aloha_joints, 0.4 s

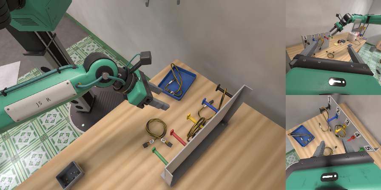R joints 63 79 -70 118 58 -51 -159, 604 -404 325, 67 11 -74, 38 -90 20, 60. L joints 37 25 -34 102 -73 55 -54, 578 -9 400, 3 -100 -7, -100 -3 -3, 110. Torso joints 782. Camera 635 -676 778, -16 52 -84, 98 14 -11
[0.651, 0.440, -0.596, 1.785, -1.274, 0.958, -0.947, 1.00, 1.098, 1.375, -1.217, 2.053, 1.004, -0.882, -2.782, 0.54, 0.782]

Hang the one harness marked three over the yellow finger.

done
